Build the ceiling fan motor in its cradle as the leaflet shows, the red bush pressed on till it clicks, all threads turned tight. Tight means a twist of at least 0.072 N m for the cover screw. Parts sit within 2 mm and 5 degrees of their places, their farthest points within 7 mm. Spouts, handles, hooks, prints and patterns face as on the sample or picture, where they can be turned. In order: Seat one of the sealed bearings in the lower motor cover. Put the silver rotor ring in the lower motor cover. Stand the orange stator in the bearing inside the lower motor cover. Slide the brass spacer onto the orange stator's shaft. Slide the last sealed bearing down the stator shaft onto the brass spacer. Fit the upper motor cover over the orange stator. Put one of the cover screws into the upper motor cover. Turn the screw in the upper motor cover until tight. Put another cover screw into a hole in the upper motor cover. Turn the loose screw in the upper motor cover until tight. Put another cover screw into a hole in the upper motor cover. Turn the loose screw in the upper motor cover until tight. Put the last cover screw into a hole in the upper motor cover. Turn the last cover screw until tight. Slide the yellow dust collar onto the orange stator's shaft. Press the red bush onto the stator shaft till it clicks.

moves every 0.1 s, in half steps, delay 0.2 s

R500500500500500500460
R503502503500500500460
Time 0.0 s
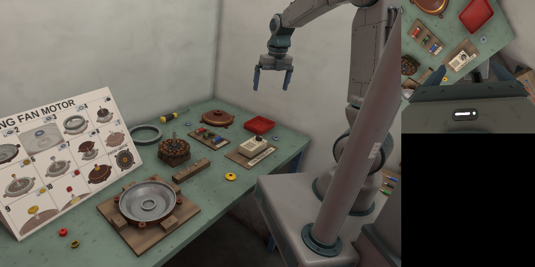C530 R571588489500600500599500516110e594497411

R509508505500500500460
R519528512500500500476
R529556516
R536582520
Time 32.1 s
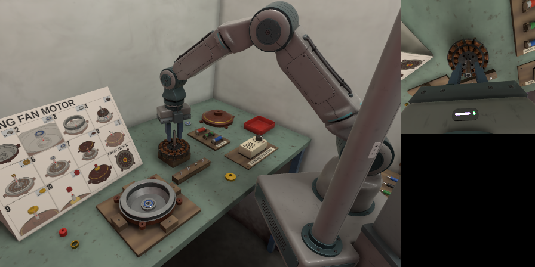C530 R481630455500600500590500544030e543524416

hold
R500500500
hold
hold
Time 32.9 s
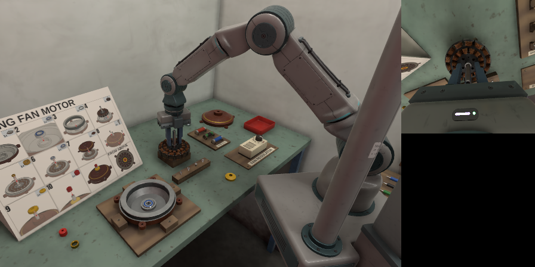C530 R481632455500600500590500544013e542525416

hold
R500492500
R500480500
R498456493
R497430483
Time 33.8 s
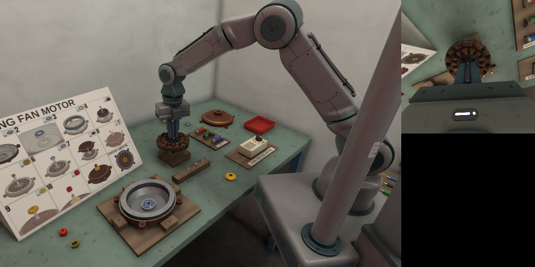C530 R479620447500600499590500544012e546519409

R483484393
R481486392
R480488390
R480490390
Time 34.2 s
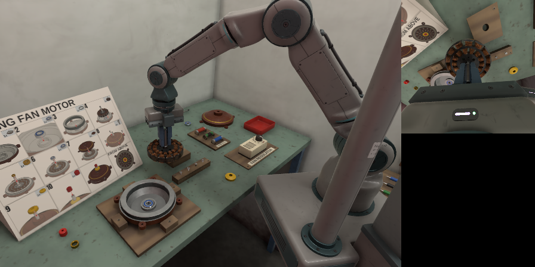C530 R475617425500600500590500544012e547516399

R481494392
R481498392
R483504399
R483512410
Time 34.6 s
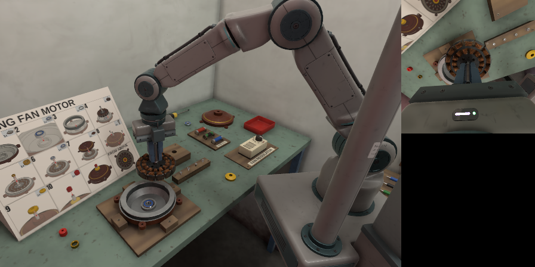C530 R471617403500600500590500544012e546516390

R490518435
R495520465
R501514490
hold
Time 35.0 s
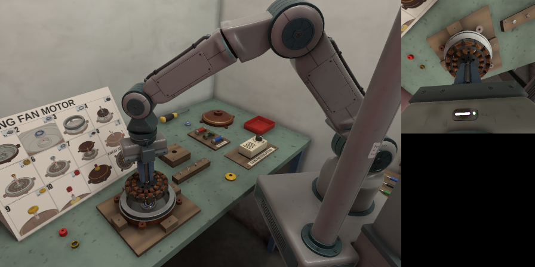C530 R468622388500600500590500544012e543519384

R501494501501500501500
hold
hold
R503494500
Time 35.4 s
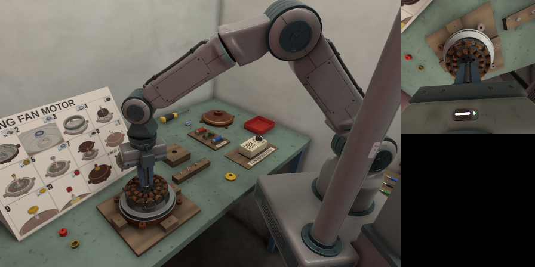C530 R468623388500600500590500544012e543520383

R504498501
R504502501
R503504503
R501504501
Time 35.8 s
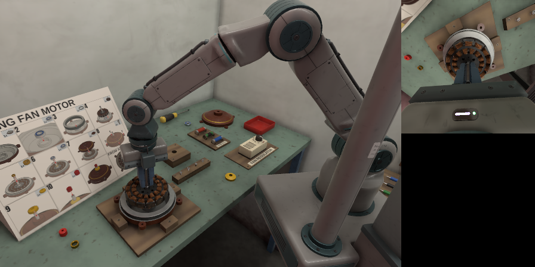C530 R468625389500600500590500544012e543520384

R501504501
R501504499
R503504500
R503504500
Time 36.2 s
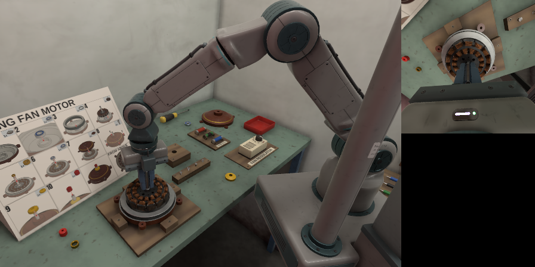C530 R468627389500600500590500544012e542521384

R501502501
R500502500
R501502499
R501504499
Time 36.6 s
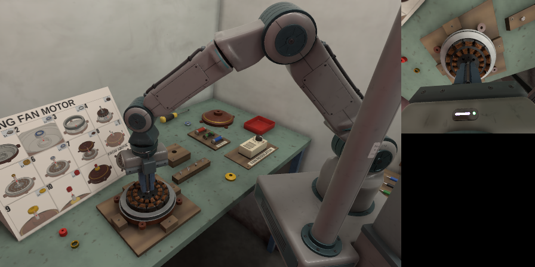C530 R468629389500600500590500544012e541522384

R503504500
R501502501
hold
hold
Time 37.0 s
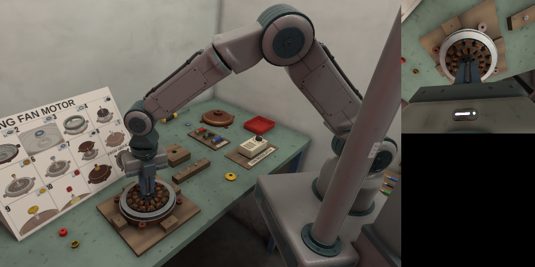C530 R468631389500600500590500544012e540522384

R501504501
R501510501
R501516501
R501522501
R501528501
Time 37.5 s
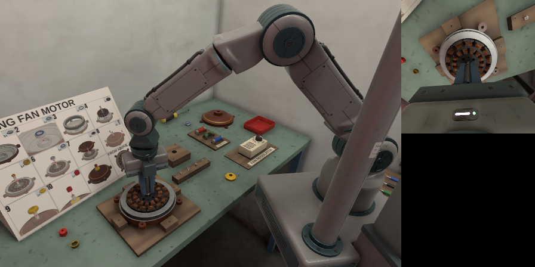C530 R468631389499600500590501544012e540522384

R501524501
R501528501
R501534501
hold
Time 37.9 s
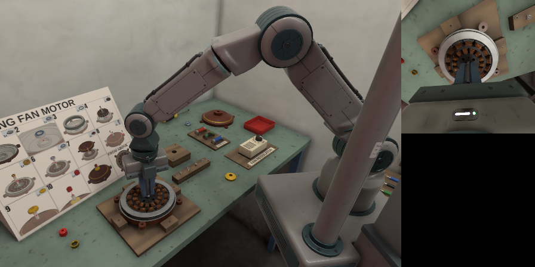C530 R468633389499600500590501544012e539523384

R503534500
hold
R503530500
R503516500
R503504500
R503500500e498502493
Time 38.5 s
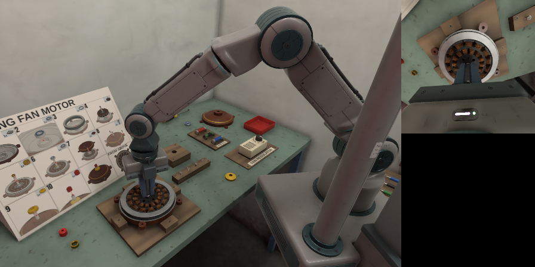C530 R468633389499600500590501544012e539524384

hold
hold
hold
R500494500
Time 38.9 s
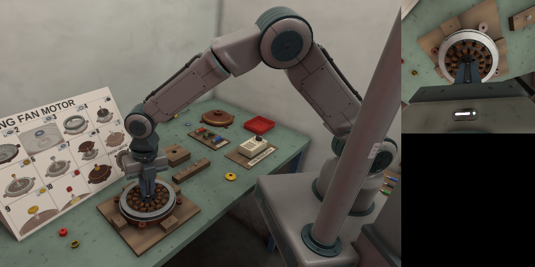C530 R468633389499600500590501544012e539523383

hold
hold
hold
R501492501
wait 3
R501500499500500500521
hold
hold
R501500501
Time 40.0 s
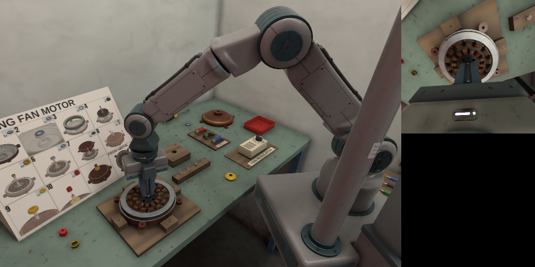C530 R468633389499600500590501544029e539523383

R501498501
R503490500
R501476499
R501446499500496500500
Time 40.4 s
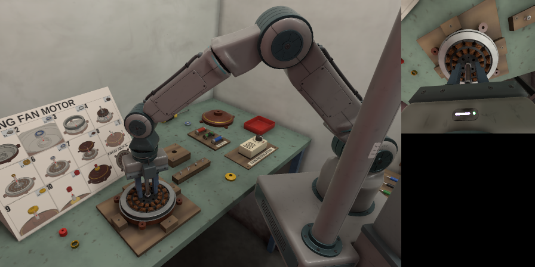C530 R468632389499600500590500544033e540523383

R499418499501490501500
R496396496504484501500
R494396489506480503500
R484420471506480503500
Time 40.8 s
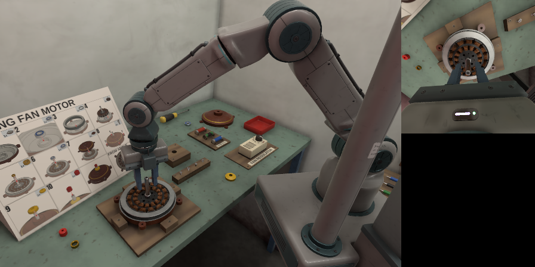C530 R468620389499600501588501548033e546517383

R474458451506480503500
R463512435506478503500
R455554431504478504500
R447576434504480504500
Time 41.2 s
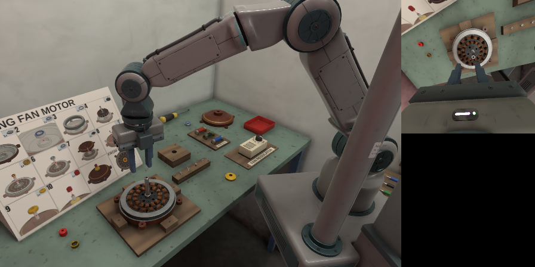C530 R464606382497600505580500560033e547517380

R440578438504480504500
R435576444503478506500
R431576451503478506500
R425574457503480506500
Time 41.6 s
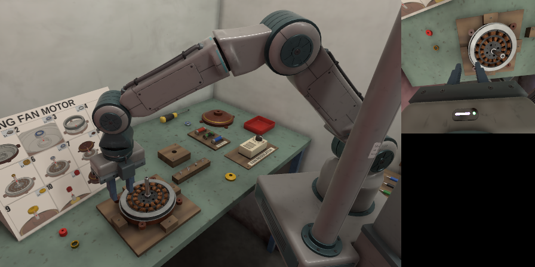C530 R453621368493600507570499571033e535530373

R422574460503480506500
R424568470502484504500
R431560479502488504500
R449544487
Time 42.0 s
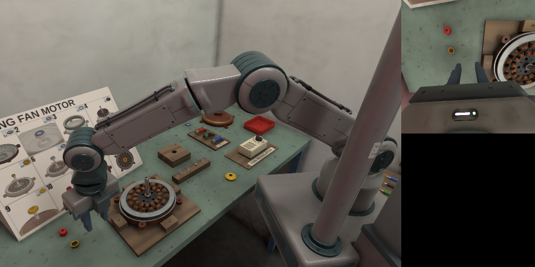C530 R438636359489599508559500581033e524551369

R469526490
R486510495
hold
hold
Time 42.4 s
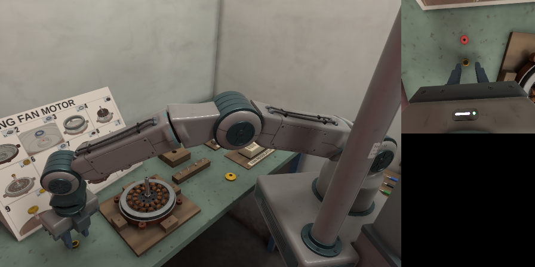C530 R429644357488599509556500583033e519563369

hold
hold
hold
R499500501500498500500
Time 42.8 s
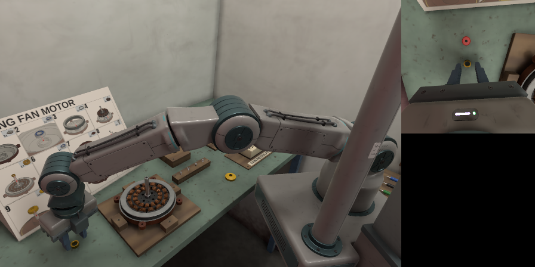C530 R428644357487599509556500583033e519564369

R496502502
R494506503
R494508500
R496506502
R499508501
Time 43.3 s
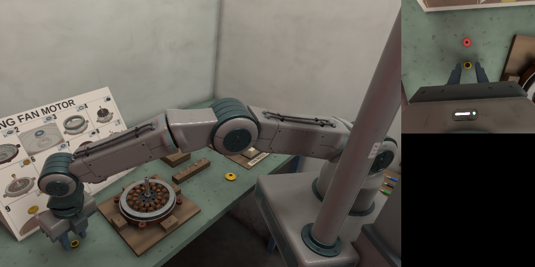C530 R427645357487599508556500583033e518567369

R500510500
R500510500
R500506500
hold
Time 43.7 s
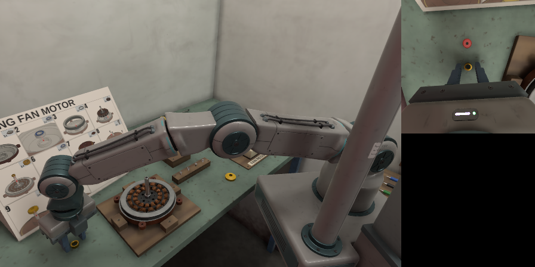C530 R427647357488599508556500583033e518568369

hold
R500500500500500500467
hold
hold
hold
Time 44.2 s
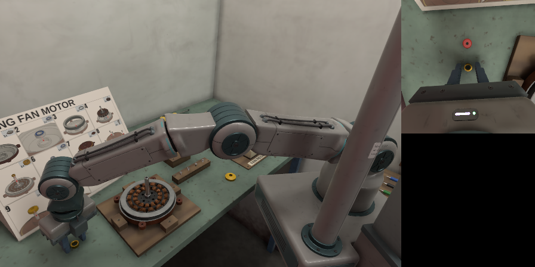C530 R427647357487599508556500583017e518569369

R500496500
R501486501
R504470501
R510446507
R522428515
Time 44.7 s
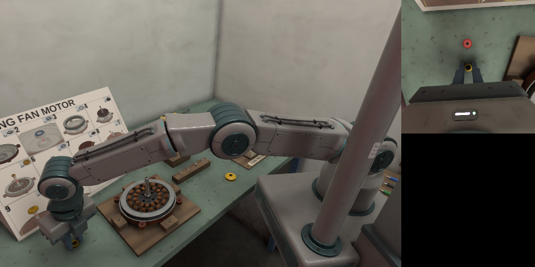C530 R427646357487599508556500583017e518566369

R536416529
R552418541500500500500
R565428550
R572440557500500500500e561392519
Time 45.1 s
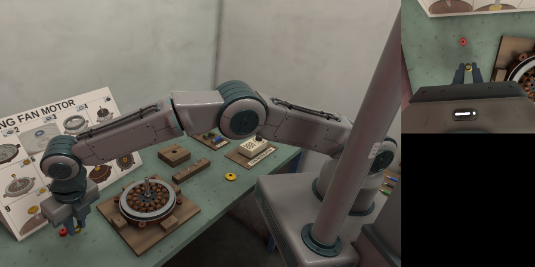C530 R432632361487599508555500583017e524548372

R578452560e564402522
R581458563
R583462564
R580462564
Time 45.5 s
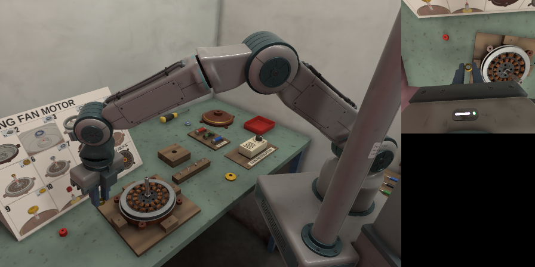C530 R447620372486599508555501583017e537527377

R575464557
R565470550
R548478537
R529486522
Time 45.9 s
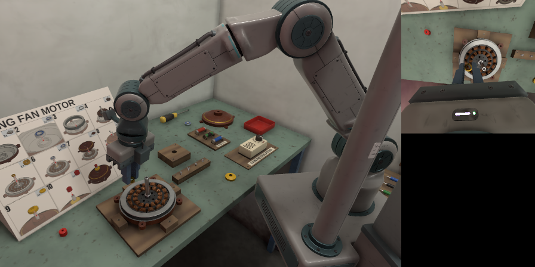C530 R463613385486599508555501583017e550514383

R513494510
R504498504501500501500
hold
hold
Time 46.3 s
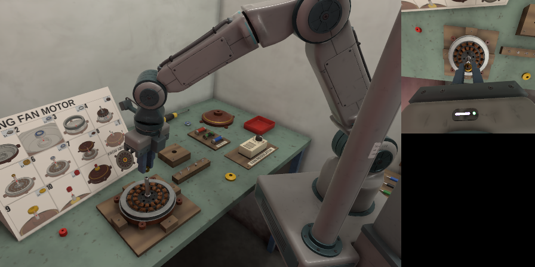C530 R468610389487599508555500583017e553511384

R499512499
R499524499
R499530499
R500528500
